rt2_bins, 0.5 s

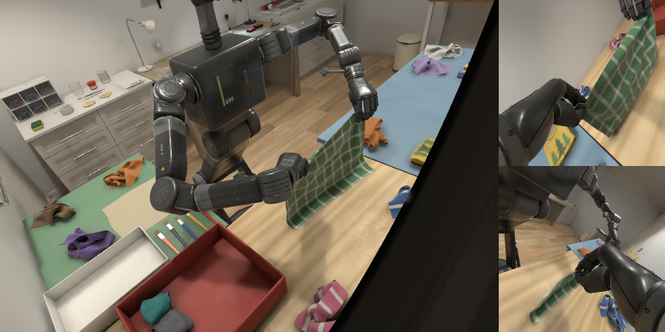R 397 -110 1025, -18 35 -92, -43 81 40, 0, tips 16 46 122, 23 58 125, 4 57 125, -13 51 122, -28 54 109. L 396 267 1025, 20 -15 -97, -79 56 -25, 0, tips 14 -46 121, 22 -56 125, 4 -57 124, -13 -52 121, -28 -54 109. Base. Camera 843 -561 1619, -63 44 -64, 68 72 -17

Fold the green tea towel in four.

0 101 128 106 124 125 128 254 128 128 128 128 128 128 128 128 128 128 128 128 128 128 128 100 128 106 133 135 128 255 128 128 128 128 128 128 128 128 128 128 128 128 128 128 128 128 128 128
